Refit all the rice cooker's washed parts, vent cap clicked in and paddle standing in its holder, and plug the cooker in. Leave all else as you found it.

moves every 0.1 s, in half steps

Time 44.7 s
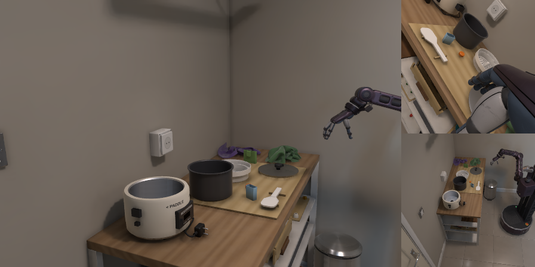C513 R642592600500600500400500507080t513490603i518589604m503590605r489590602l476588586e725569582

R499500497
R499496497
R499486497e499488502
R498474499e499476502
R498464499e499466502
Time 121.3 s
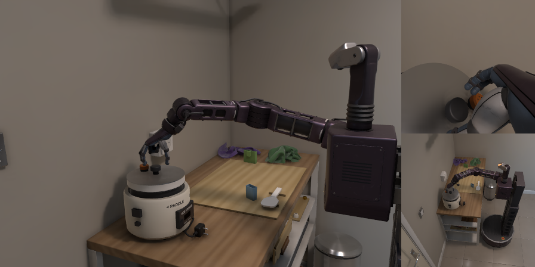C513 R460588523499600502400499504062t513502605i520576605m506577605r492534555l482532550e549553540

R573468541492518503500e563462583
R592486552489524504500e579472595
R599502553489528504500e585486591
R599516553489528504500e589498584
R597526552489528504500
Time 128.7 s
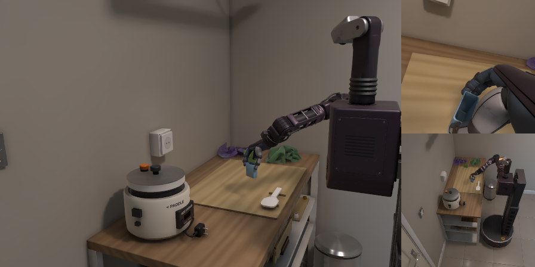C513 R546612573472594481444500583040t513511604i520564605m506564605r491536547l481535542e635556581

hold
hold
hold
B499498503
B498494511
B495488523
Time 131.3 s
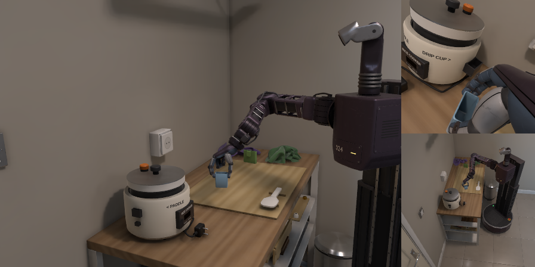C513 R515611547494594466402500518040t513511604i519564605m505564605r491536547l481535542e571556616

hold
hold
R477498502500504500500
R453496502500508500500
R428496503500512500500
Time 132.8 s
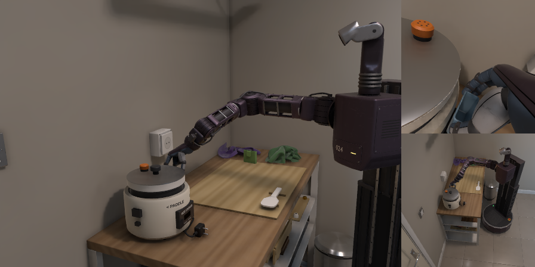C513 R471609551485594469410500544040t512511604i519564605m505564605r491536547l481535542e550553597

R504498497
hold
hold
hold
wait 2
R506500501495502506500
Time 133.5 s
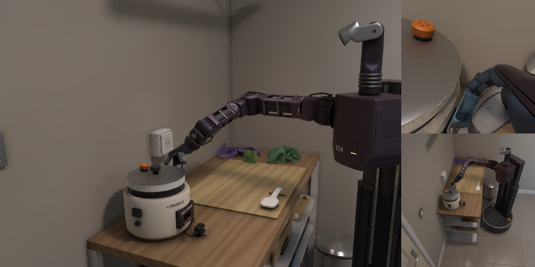C513 R472609551484593468410500544040t512511604i519564605m505564605r491536547l481535542e550553597

R509500504490502511500
R511500505489500515500
R509500504488500516500
R509500504488500516500
R509500504488500516500
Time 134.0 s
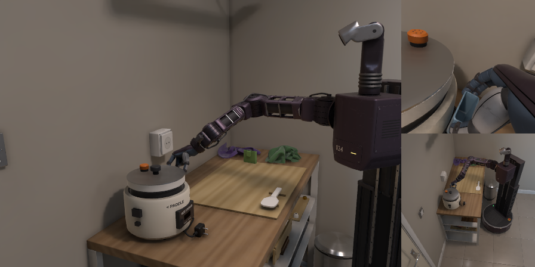C513 R473610552471586459411492545040t512511604i519564605m505564605r491536547l481535542e555556603

R509502504489500515500
R509502504489500515500
R505506503492500512500
R504508500497500507500
R506508501498500504500
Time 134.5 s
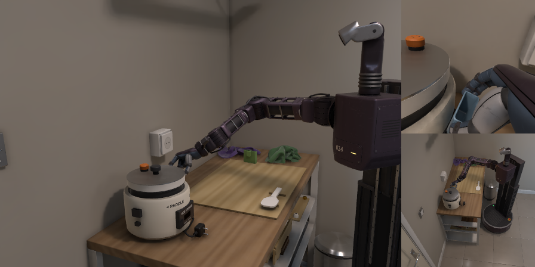C513 R474611553463580453412487546040t512511604i519564605m505564605r491536547l481535542e558559606

R509508500
R509504500
R509502500502500496500
R504502497505500494500
R501504494507500490500t503523495i499487497
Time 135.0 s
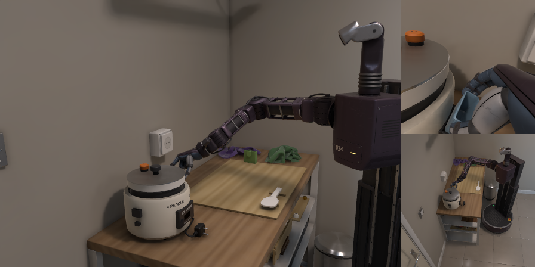C513 R475612553465582454412488546040t512512604i520564605m506564605r491536547l481535542e559559607

R497504492508500488500
R497504492510500487500
R497504492510500487500
R497502492508500488500
R496504494508500488500
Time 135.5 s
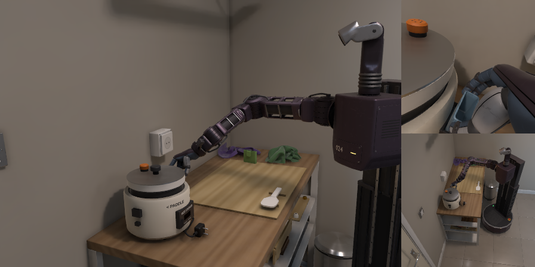C513 R474613552474588461411494546040t513512604i520564605m506564605r491536547l481535542e555557603

R496506494510500489500
R495510491510500489500
R495514491508500488500
R496516494507500490500
R496516494507500490500
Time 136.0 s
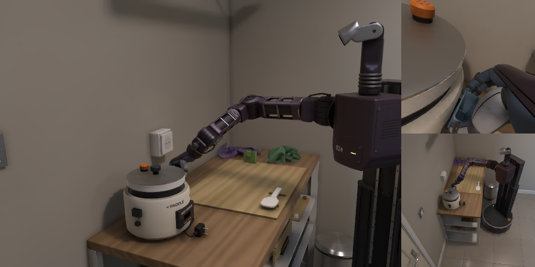C513 R472618551483593468411499545040t513511604i520564605m506564605r491536547l481535542e550557598

R498510495
hold
hold
Rt501518497i499491498m500491497
Rt500506500i500497500m500497500
Rt500499500i500501500m500501500
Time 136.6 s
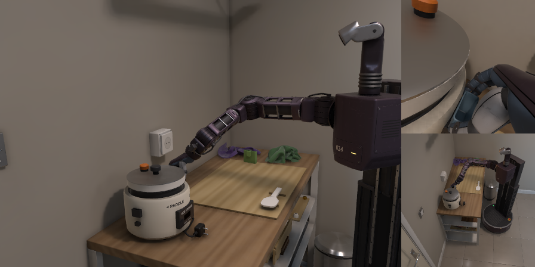C513 R472618550485594469411500545041t513510604i520564605m506564605r491536547l481535542e549557596

Rt500497500i500503500m500503500
Rt500496500i500505500m500505500
Rt500490500i500512500m500513500r500499503l500499503
Rt500493500i500510500m500510500
Rt500497500r500499505l501498505
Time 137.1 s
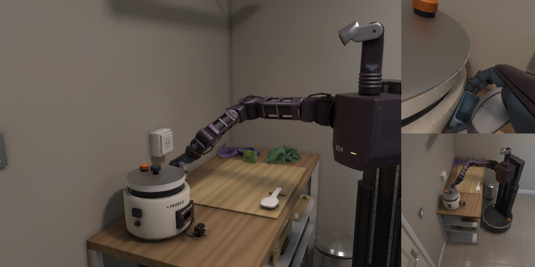C513 R472618550485594469411500545062t513501605i520576605m506576606r491535549l481534545e549557596

Ri500501500l500499502
Rl501499503
R502496501r500500502
R506484507l501499502
R509470513r500500502l500500502
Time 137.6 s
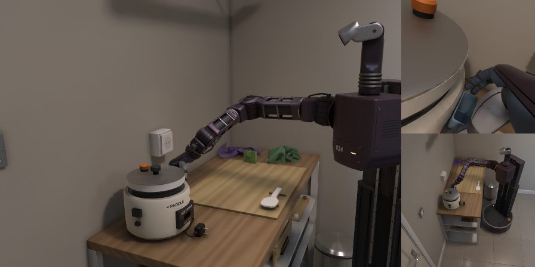C513 R472617551485594469411500545062t513502605i520577605m506577605r491534554l482533549e550556597

R511464514
R510466511
R506478507r500499501
hold
hold
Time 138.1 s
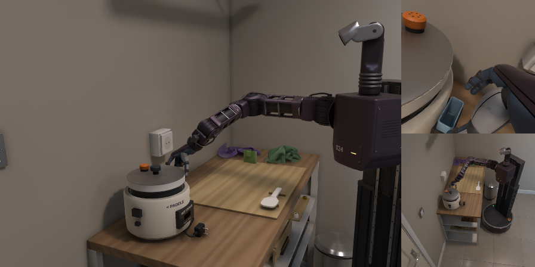C513 R474611554485594469411500545062t513502605i520577605m506577605r491534556l482533550e552554600

hold
Ri500501500m499499500
Rt500497500i498504500m499489497
Rt500493500i496508500m498470485
Rt500490499i494510499m499465469
Rt500491498i495507498m501475463
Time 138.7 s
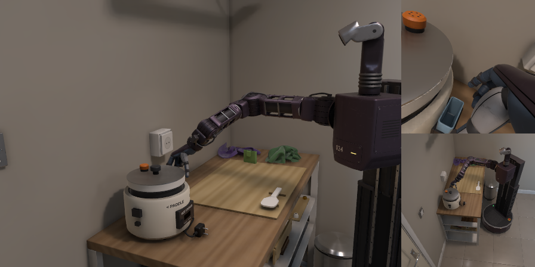C513 R474611554485594469411500545059t513495604i516586605m504547589r491534556l482533550e552554600

Rt500495499
hold
Rm500499496
hold
R509498509502502501500t500511501i500488500
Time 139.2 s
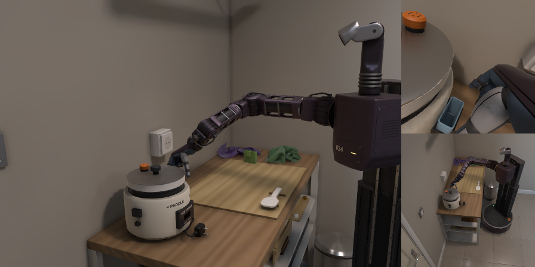C513 R474611554485594469411500545058t513490603i513585605m505537562r491534556l482533550e552554600

R521500530503508499500
R537500553502516496500t500514500i500490499
R550500572501522494500t500512500i500492500
R556502584501526494500t500506500
R558502587503530493500t500506500
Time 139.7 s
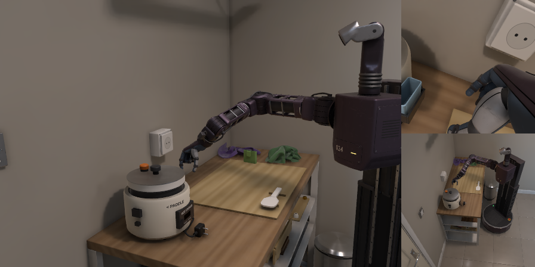C513 R485612572483595473421503561031t513508604i513568606m505537562r491534556l482533550e562555610

R558502587503532493500i500498500
R558502587503532493500t500511499i500491498m500500498r500500498l501500498
R558504587502534492500t500502500i500496499m501500500r501500500l501500500
R558502587502534492500i500502500m500500501
R560502588502534490500m500500501r500500501l500500501
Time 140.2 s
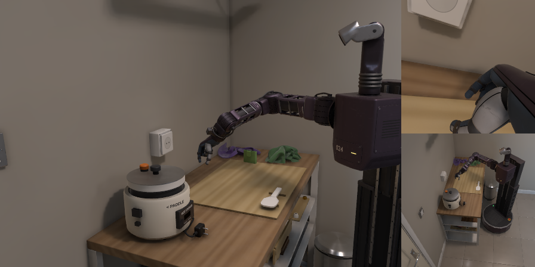C513 R501613597482596480444507582024t513513604i513565605m505536562r492533555l482533550e578556620

R560504588502536490500t500498500
R558504587502536492500e553510518
R558504589503536493500e550510515
R556502588504536491500
R557502586502536490500
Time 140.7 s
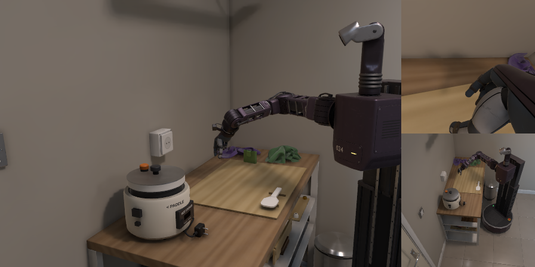C513 R516614621485598488475508597027t512512604i513566605m505536562r492533556l482533550e592558625

R557504586502536490500
R557504586502536492500
R558502587503536493500
R558502587504536491500
R558502587502536490500
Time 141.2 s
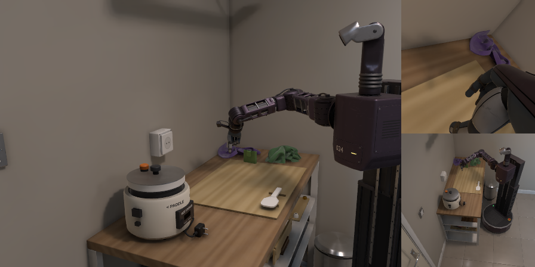C513 R532615646490599494510507599027t512512604i513566605m505536562r492533556l482533550e601555627

R556504588502536492500
R556502588503534493500e495458496
R558502589504534491500e475438493
R557502586504534491500e471456491
R557504586503532493500e472484494
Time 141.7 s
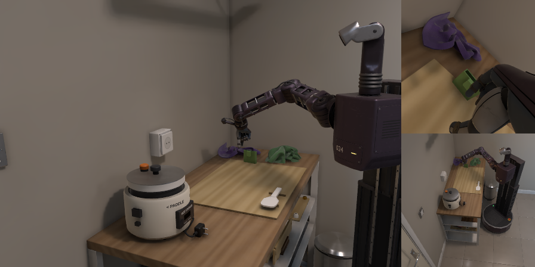C513 R548616671495600498541504591027t512512604i513566605m505536562r492533556l482533550e599545626

R557504586501530494500e473506496
R555502585502528492500
R547500573503522493500
R538500555504518495500
R524500533504512497500
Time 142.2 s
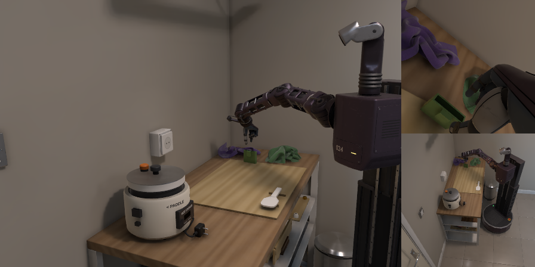C513 R560617691500600500560500580027t512512604i513566605m505536562r492533556l482533550e592549625

R512500512
hold
hold
hold
R499498497
R499502497
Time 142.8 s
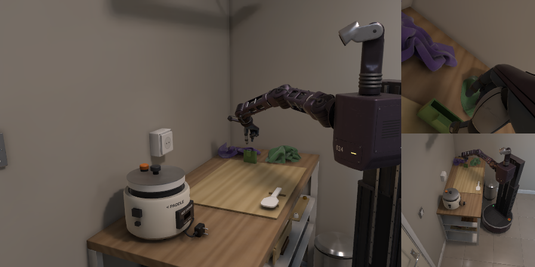C513 R561617692500600500561500580027t512512604i513566605m505536562r492533556l482533550e591550625

R497520496
R497538496
R499544497
R499544497
R500542496500500500500
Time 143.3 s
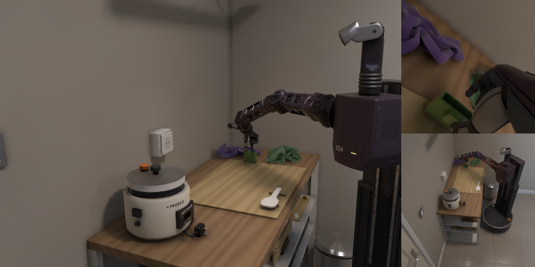C513 R561628692500600500561500580027t512512604i513566605m505536562r492533556l482533550e587556623

R500538496
R500522496
hold
hold
hold
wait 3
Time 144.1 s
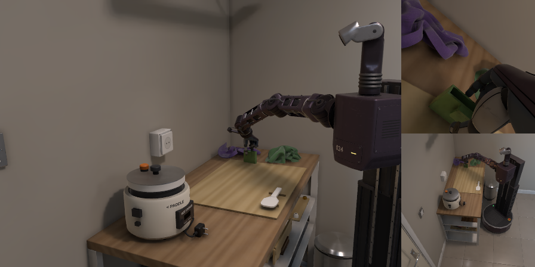C513 R561632692500600500561500580027t512512604i513566605m505536562r492533556l482533550e584560622

R499498493
hold
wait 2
Rt500506500i499495500
hold
Ri500495500
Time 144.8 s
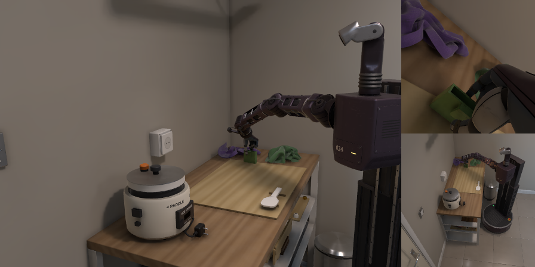C513 R560632692500600500561500580021t512516604i512563605m505536562r492533556l482533550e584559622

Rt500504500i500495500
Rt500504500i500495500
Rt500504500i500495500
Rt500504500i500495500
Rt500504500i500495500
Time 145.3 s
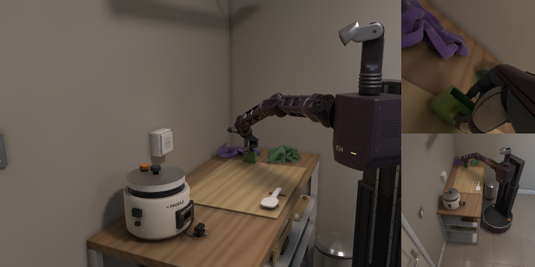C513 R560632692500600500561500580013t513521604i513557606m505536562r492533556l482533550e584559622

Rt500503499i500496499
Rt501509498i502490497m500500498r500501498l500500498
R502498496t502516495i503484494m500500497r500500497
Rt502518494i503484494l501500498
Rt501519494i502484494m500500497r500500498l501501498
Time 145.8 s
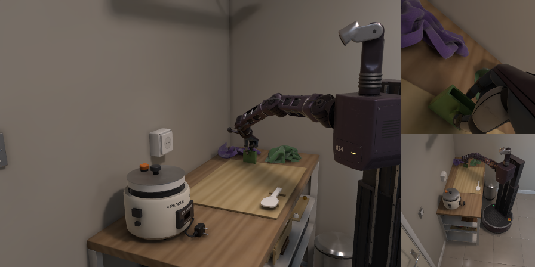C513 R560632692500600500561500580010t513523604i514555605m505536559r492534553l482533548e584559622

Rt501518495r500500498
R500484496i502483494m500500497r500500498l500500498
R499462493500498500500t502517495r500500498l500500498
R495456478500490500500
R486468458500478500500m500500498r500500498l500500498
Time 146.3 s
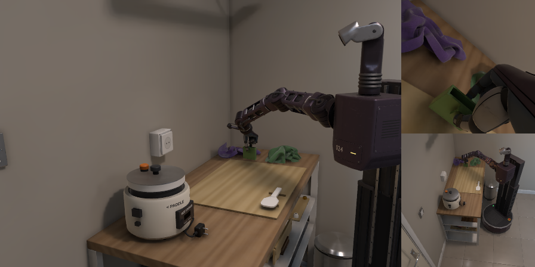C513 R559625689501600500556500583010t513522604i513555605m505537556r492534550l482534545e589554624

R480482444500470500500
R474492437499464502500
R473496434499460502500m500501498r500501499l500501499e531472506
R474496437498460499500e530480503
R477496441498462499500
